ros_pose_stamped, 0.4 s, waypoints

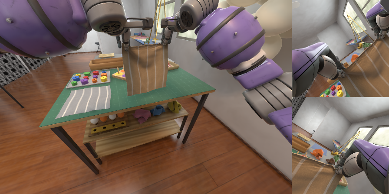R 753 -87 290, 57 10 -82, 81 14 57, 0, tips 15 40 125, 22 48 125, 4 50 126, -12 46 122. L 651 77 290, 58 5 -82, -81 -7 -58, 0, tips 14 -39 125, 22 -50 126, 8 -50 126, -12 -47 122. Base. Head 0 37. Camera 219 0 361, 80 0 -60, 0 -100 0
right_pose: {position: {x: 0.7528, y: -0.0873, z: 0.2904}, orientation: {x: 0.616, y: 0.729, z: 0.230, w: 0.193}}
right_gripper: {position: 0.0000}
right_thumb: {thumb_x: 0.0145, thumb_y: 0.0400, thumb_z: 0.1248}
right_index: {index_x: 0.0216, index_y: 0.0478, index_z: 0.1249}
right_middle: {middle_x: 0.0045, middle_y: 0.0497, middle_z: 0.1263}
right_ring: {ring_x: -0.0122, ring_y: 0.0464, ring_z: 0.1217}
left_pose: {position: {x: 0.6514, y: 0.0770, z: 0.2904}, orientation: {x: -0.701, y: 0.645, z: -0.204, w: 0.224}}
left_gripper: {position: 0.0000}
left_thumb: {thumb_x: 0.0139, thumb_y: -0.0389, thumb_z: 0.1254}
left_index: {index_x: 0.0216, index_y: -0.0505, index_z: 0.1257}
left_middle: {middle_x: 0.0075, middle_y: -0.0497, middle_z: 0.1256}
left_ring: {ring_x: -0.0123, ring_y: -0.0474, ring_z: 0.1219}
base: {forward: 0.0000, left: 0.0000, turn_left: 0.000}
head: {pan: 0.000, tilt: 0.649}

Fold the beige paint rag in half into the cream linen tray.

right_pose: {position: {x: 0.7537, y: -0.0876, z: 0.2900}, orientation: {x: 0.616, y: 0.729, z: 0.230, w: 0.193}}
right_thumb: {thumb_x: 0.0196, thumb_y: 0.0782, thumb_z: 0.1040}
right_index: {index_x: 0.0176, index_y: 0.0265, index_z: 0.1134}
right_middle: {middle_x: 0.0058, middle_y: 0.0362, middle_z: 0.1183}
left_pose: {position: {x: 0.6520, y: 0.0769, z: 0.2900}, orientation: {x: -0.701, y: 0.646, z: -0.204, w: 0.224}}
left_thumb: {thumb_x: 0.0200, thumb_y: -0.0790, thumb_z: 0.1047}
left_index: {index_x: 0.0182, index_y: -0.0260, index_z: 0.1139}
left_middle: {middle_x: 0.0052, middle_y: -0.0398, middle_z: 0.1199}
left_ring: {ring_x: -0.0123, ring_y: -0.0479, ring_z: 0.1218}
base: {forward: 0.0942, left: -0.0090, turn_left: -0.024}
head: {pan: 0.002, tilt: 0.649}
